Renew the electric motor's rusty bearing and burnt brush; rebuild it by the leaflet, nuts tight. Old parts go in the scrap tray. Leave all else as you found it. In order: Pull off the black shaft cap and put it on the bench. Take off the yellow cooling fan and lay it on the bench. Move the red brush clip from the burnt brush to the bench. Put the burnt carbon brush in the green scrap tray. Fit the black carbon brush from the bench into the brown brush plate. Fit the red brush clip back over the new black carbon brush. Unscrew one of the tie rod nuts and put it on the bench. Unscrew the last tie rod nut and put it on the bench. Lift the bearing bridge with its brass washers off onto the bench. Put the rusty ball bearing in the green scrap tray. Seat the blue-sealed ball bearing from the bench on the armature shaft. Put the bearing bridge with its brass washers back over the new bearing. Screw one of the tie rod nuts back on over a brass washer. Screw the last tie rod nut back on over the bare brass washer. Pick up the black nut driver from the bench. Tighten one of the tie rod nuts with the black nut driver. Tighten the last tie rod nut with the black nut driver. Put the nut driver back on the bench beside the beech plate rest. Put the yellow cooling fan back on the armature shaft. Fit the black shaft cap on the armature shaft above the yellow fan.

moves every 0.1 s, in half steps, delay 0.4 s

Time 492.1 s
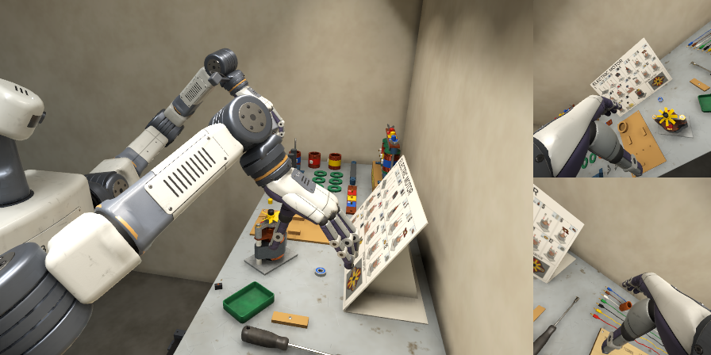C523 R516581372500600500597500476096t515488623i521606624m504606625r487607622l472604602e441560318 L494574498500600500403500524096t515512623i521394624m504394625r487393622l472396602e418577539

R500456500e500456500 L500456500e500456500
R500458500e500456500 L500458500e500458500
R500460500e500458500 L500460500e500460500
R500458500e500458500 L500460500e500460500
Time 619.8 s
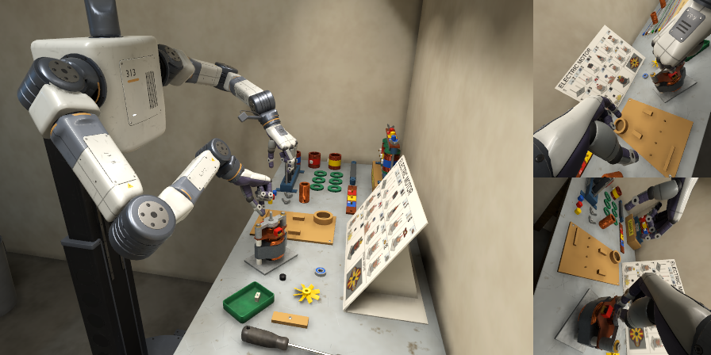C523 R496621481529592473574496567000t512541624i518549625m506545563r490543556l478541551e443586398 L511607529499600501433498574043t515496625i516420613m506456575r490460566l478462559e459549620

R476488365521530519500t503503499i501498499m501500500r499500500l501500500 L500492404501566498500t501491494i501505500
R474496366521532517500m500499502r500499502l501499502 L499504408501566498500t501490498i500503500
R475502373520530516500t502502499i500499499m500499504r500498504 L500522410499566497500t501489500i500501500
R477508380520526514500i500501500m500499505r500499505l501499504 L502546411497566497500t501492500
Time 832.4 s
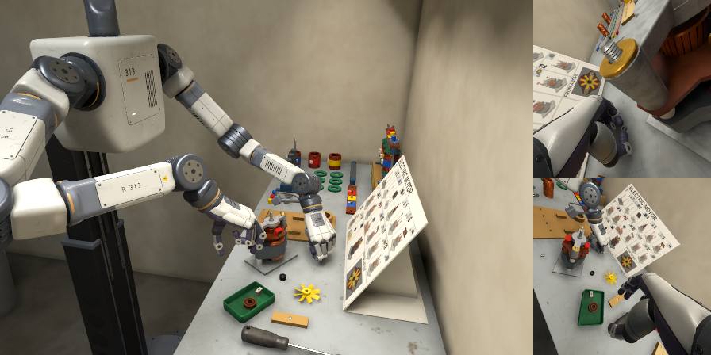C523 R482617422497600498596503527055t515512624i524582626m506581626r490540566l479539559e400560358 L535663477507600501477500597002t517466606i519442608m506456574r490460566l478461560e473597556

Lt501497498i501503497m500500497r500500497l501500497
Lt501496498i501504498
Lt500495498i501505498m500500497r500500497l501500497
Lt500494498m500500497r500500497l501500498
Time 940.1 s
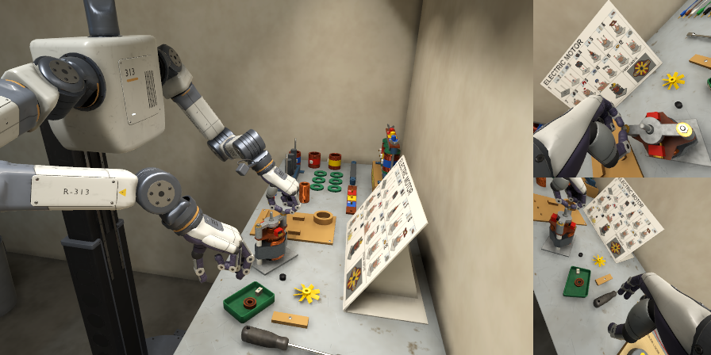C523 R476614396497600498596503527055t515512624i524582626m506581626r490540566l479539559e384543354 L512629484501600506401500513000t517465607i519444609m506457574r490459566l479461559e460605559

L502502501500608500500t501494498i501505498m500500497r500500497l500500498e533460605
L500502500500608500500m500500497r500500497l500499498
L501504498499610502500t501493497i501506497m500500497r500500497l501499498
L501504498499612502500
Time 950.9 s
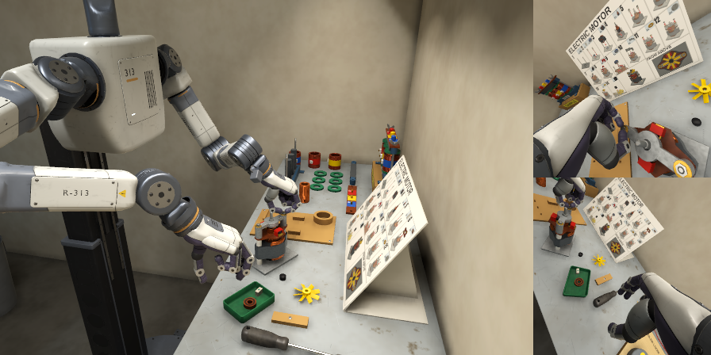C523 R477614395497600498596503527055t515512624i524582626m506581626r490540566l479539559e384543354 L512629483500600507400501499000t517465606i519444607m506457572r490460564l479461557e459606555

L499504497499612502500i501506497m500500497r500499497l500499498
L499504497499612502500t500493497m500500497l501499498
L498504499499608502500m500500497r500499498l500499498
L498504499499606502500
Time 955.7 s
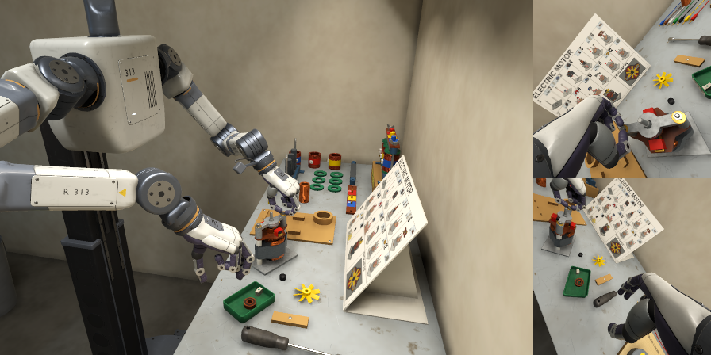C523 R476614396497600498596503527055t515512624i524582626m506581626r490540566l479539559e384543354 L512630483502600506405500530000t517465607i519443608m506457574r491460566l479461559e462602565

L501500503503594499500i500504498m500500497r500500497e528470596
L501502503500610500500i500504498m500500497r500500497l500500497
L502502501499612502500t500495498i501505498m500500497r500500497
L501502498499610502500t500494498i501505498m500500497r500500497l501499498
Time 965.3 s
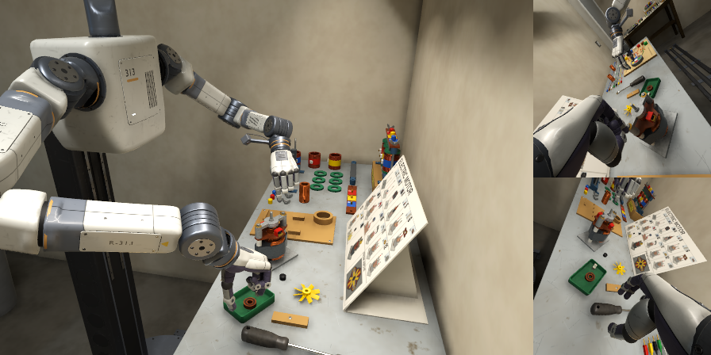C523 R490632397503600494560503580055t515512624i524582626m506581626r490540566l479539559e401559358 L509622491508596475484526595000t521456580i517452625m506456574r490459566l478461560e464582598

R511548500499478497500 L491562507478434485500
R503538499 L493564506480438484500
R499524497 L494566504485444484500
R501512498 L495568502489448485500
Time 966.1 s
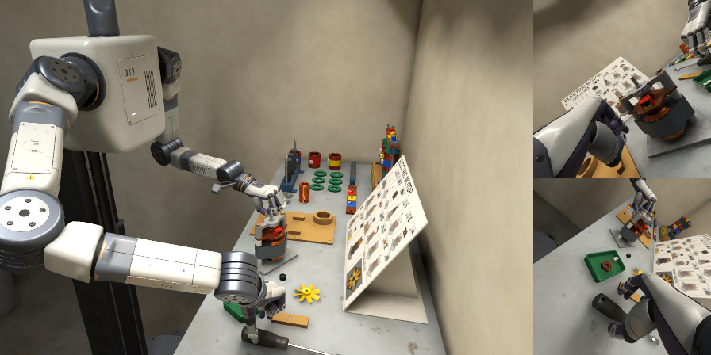C523 R495649398509599495531502595055t515512624i524582626m506581626r490540566l479539559e412571365 L507644494550581470431558542000t521456580i517452625m506456574r490459566l478461560e400612567

L499524487
L498510493
L499502497
hold
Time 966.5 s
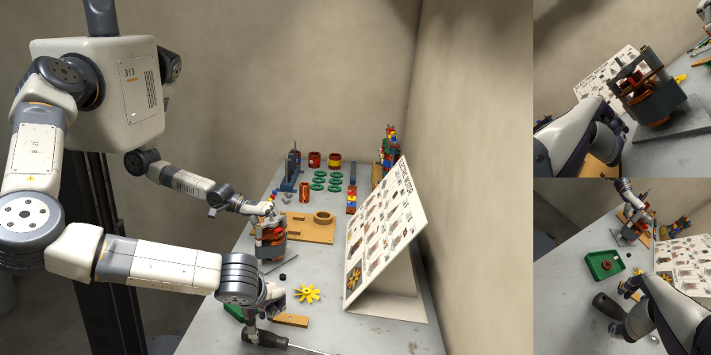C523 R495649397509599495531502595055t515512624i524582626m506581626r490540566l479539559e412571365 L506654492556579475428561532000t521456580i517452625m506456574r490459566l478461560e391612548

hold
R501508503500498500500
R503516503
R504524506
R505528504
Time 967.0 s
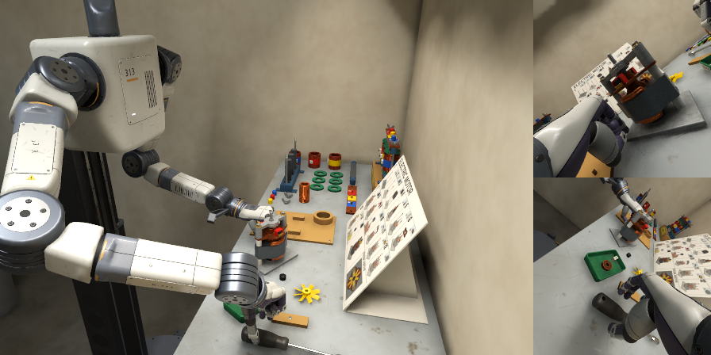C523 R495649397509599495531502595055t515512624i524582626m506581626r490540566l479539559e412571365 L506656491556579475428561532000t521456580i517452625m506456574r490459566l478461560e391612547

R502528505
R500526500
R498522499
R498516499e506502502
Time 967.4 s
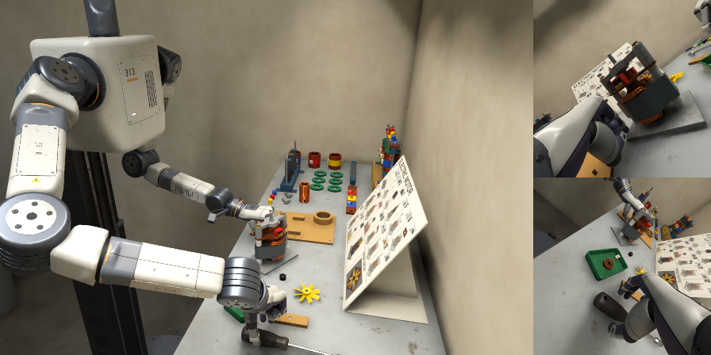C523 R496653398509599495530502595055t515512624i524582626m506581626r490540566l479539559e414573367 L506656491556579475428561532000t521456580i517452625m506456574r490459566l478461560e391612547

R500508500
hold
hold
Rt500505500i500495500m500494500
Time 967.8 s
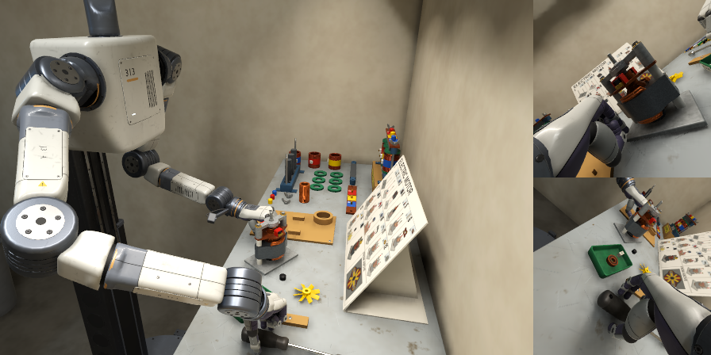C523 R496658398509599495530502595055t515512624i524582626m506581626r490540566l479539559e415575369 L506656491556579475428561532000t521456580i517452625m506456574r490459566l478461560e391612547

hold
Rt500505500i500495500m500494500
Rt500504500i500494500m501494500
Rt500504500i500494500m501494500
Rt500504500i500494500m500494500
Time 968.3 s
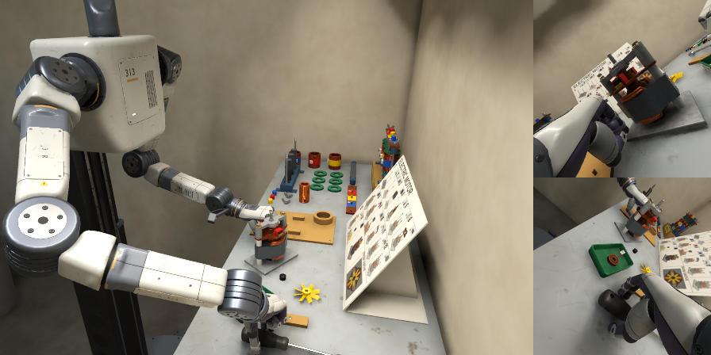C523 R496658398509599495530502595050t515514624i524579626m506578626r490540566l479539559e415575369 L506656491556579475428561532000t521456580i517452625m506456574r490459566l478461560e391612547

Rt500504500i500493500m500494500
Rt500504500i500493500m500494500
Rt500504500i500493500m500494500
Rt499500500i500493499m500500499
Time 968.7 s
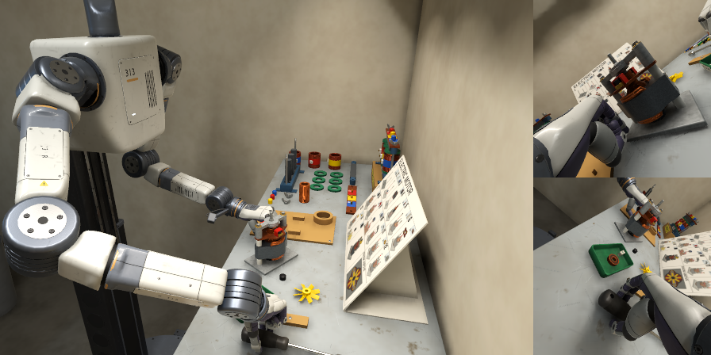C523 R496658398509599495530502595037t515519624i524572626m507571626r490540566l479539559e415575369 L506656491556579475428561532000t521456580i517452625m506456574r490459566l478461560e391612547

Rt501513497i499494498m499494497r500500499l500500499
Rt502526492i498489496m499489495r500500497l500500497
Rt504537487i497485494m499484493l501500497
Rt504534488r500500497
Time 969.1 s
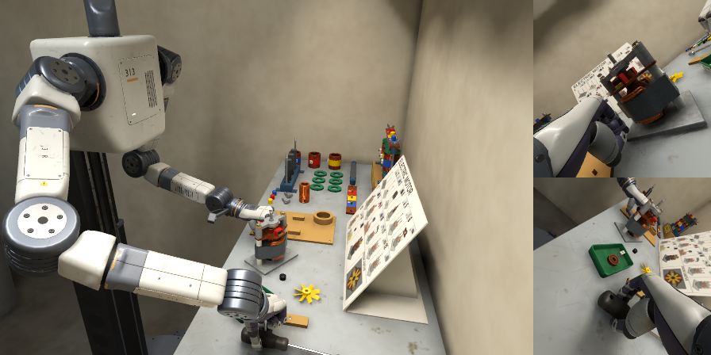C523 R496658398509599495530502595029t515521625i524565626m507566626r490540566l479539559e415575369 L506656491556579475428561532000t521456580i517452625m506456574r490459566l478461560e391612547

Rt504534488i498483494m500483493r500500497l501501498
Rl501501498
Rr500500497l500500498
Rt503534487m498484493r500500497l500500498
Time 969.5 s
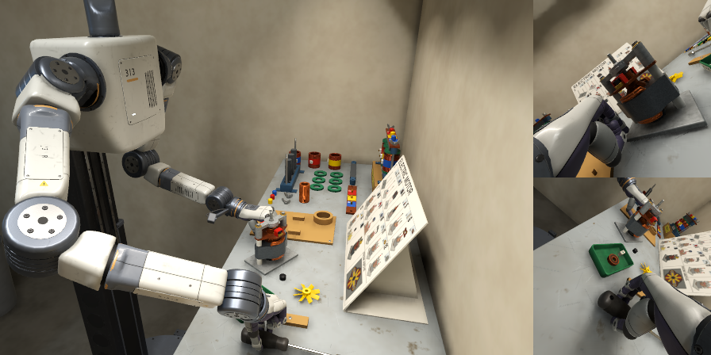C523 R496658398509599495530502595026t515524624i523565625m506565625r490540563l479539557e415575369 L506656491556579475428561532000t521456580i517452625m506456574r490459566l478461560e391612547

hold
Rr500501497l500501498
hold
hold
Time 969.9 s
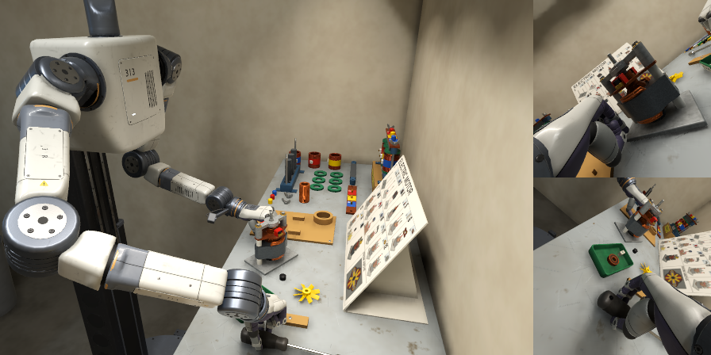C523 R496658398509599495530502595026t516523624i525564625m508564625r490540560l479540554e415575369 L506656491556579475428561532000t521456580i517452625m506456574r490459566l478461560e391612547

Rr499501499l500501499 L500506500
L502518501
L502524501
Rr500502499 L502520501
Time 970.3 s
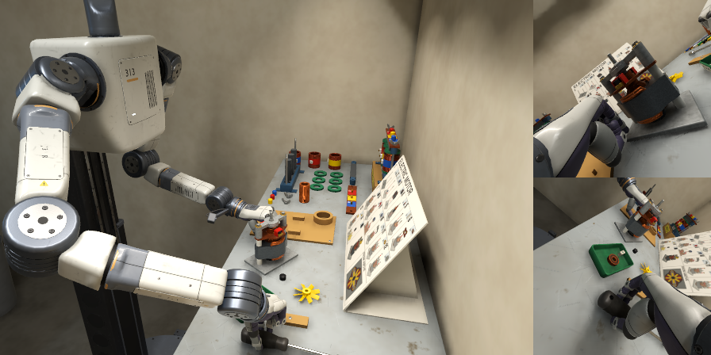C523 R496658398509599495530502595026t516524624i524564625m506564625r490541557l479541552e415575369 L506656491556579475428561532000t521456580i517452625m506456574r490459566l478461560e391612547

L500522500
L502524501
L502524501501500503500
Li500502499
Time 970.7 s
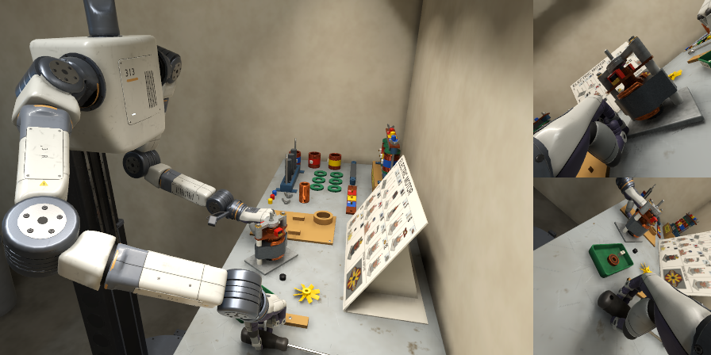C523 R496658398509599495530502595026t516524624i524564625m506564625r490542556l478541551e415575369 L506658491557578475428562532000t521456580i517451625m506456574r490459566l478461560e392612547

hold
Li501503499
Li501504499
R504498500 L502524501
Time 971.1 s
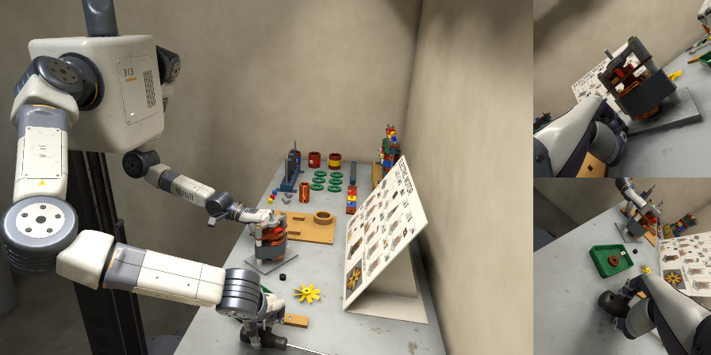C523 R495658399509599495530502595026t516524624i524564625m506564625r490543556l478541551e415575369 L506658491558578474429563531000t521456580i517450625m506456574r490459566l478461560e392612546

R504488500 L502528501i500503499
R504476501 Li501505498
R502464511500500504500 L502530501
R502454524502500507500
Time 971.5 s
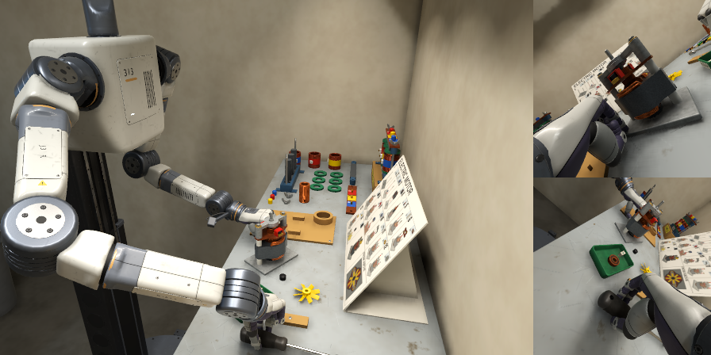C523 R495658399509599495530502595026t516524624i524564625m506564625r490543556l478541551e415575369 L506658491558577474429563531000t521456580i517450625m506456574r490459566l478461560e392612547

R501444543504502512500 Li500505498
R497436559506502517500
R496428571508502524500
R498424578510502530500
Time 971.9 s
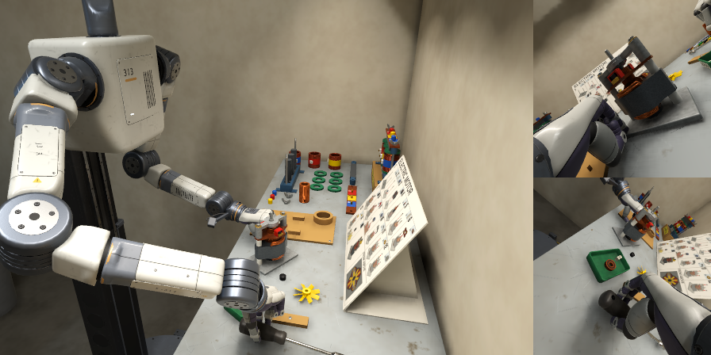C523 R495651401507600495530503595026t516524624i524564625m506565625r490543556l478541551e414572367 L506658491558577474429564531000t521456580i517451625m506456574r490459566l478461560e392612546

R504420581511504534500e550482510
R508418580512504537500e560482516
R515416578513504539500e565486525
R520418578514504542500e571490533
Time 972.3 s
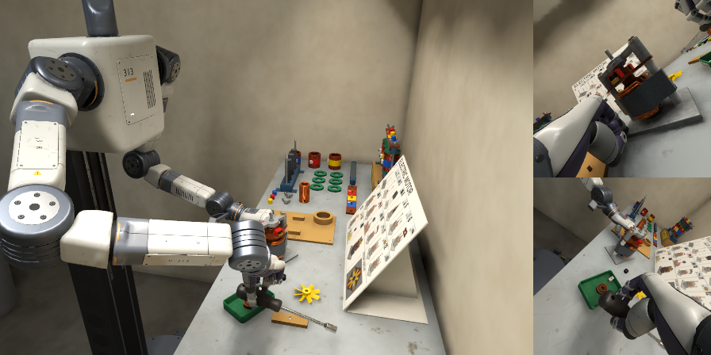C523 R493636415492600500531502595026t516524624i524564625m506565625r490543556l478541551e419568366 L506658491558577474429564531000t521456580i517452625m506456574r490459566l478461560e392612546

R525418576516504542500e574490541 Li500504499
R530420573515506544500
R536418574516506547500
R543420574518506548500 Li500503499
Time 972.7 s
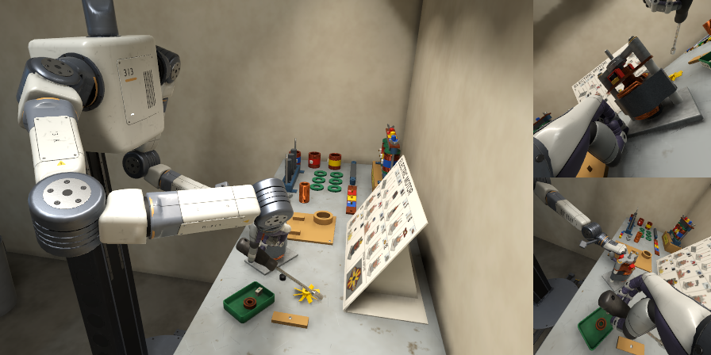C523 R493619431465593509533503594026t515524624i524564625m506565625r490543556l478541551e432565371 L506658491558577474429564531000t521456580i517452625m506456574r490459566l478461560e392612546

R549426574520506548500
R551430573519506550500 Li501504498
R554436576521506553500 Li501505498
R554442576519506550500
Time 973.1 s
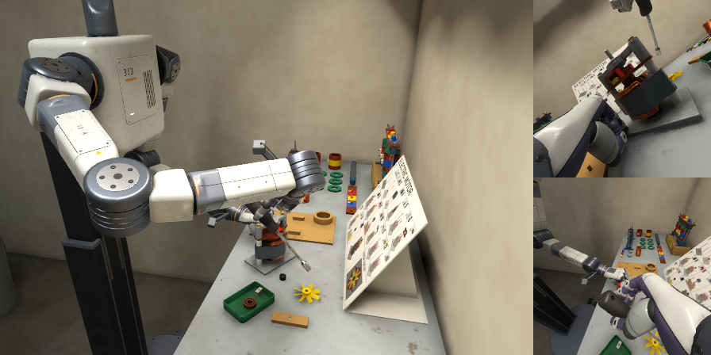C523 R498601447439576521536503593026t515524624i524564625m506565625r490543556l478541551e447564382 L506658491558577474429564531000t521456580i517451625m506456574r490459566l478461560e392612546

R550452577519504546500 L502532501
R543460574517504541500e545486594 Li500503499
R534470568515504534500e533488581
R527476559511504528500
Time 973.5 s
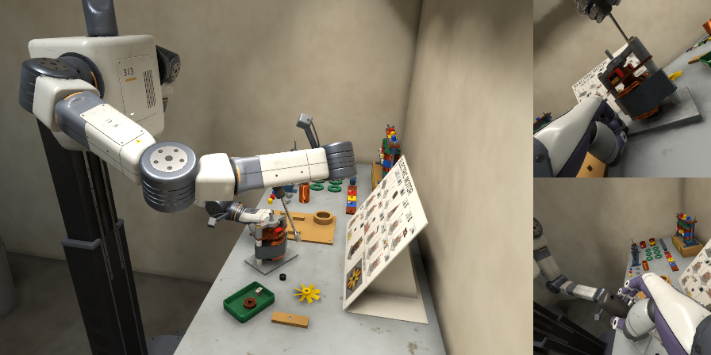C523 R507586463417546533539503592026t515524624i524564625m506565625r490543556l478541551e462563401 L506658491558577474429564531000t521456580i517452625m506456574r490459566l478461560e392612546

R519484550509502521500
R515490540505502515500 Li501504498
R510502525503502508500
R507514509
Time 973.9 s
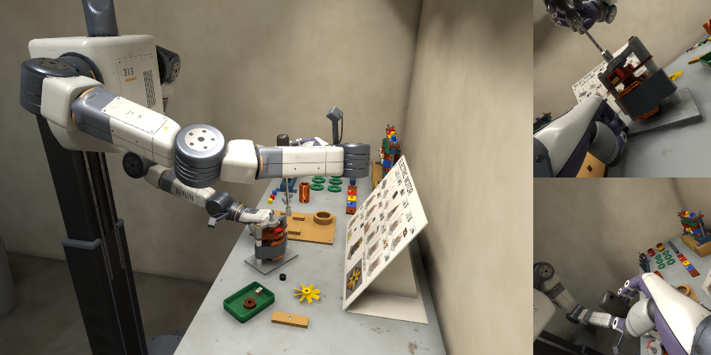C523 R512577478410521539540503592026t515524624i524564625m506565625r490543556l478541551e469560419 L506658491558577474429564531000t521456580i517451625m506456574r490459566l478461560e392612546

hold
hold
R507504498 Li500503499
hold
